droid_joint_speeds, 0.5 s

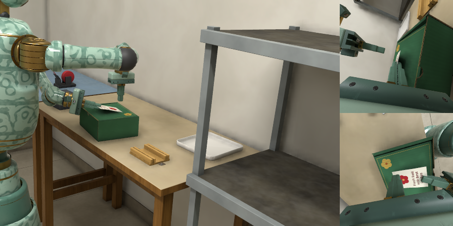R joints 95 26 -94 85 -123 103 -48, 529 -126 966, -1 0 -100, -96 27 1, 0. L joints 68 23 -111 112 -18 -68 38, 455 -62 923, 76 -63 -18, -20 4 -98, 0. Torso joints 335. Base. Camera -592 -1501 1472, 69 65 -30, 70 -71 8

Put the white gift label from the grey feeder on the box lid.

[-0.17, -0.24, -0.03, -0.30, -0.04, -0.16, 0.03, 1.00, 0.00, -0.02, -0.04, -0.03, -0.03, -0.01, 0.05, 1.00, -0.001, 0.000, 0.000, 0.000]
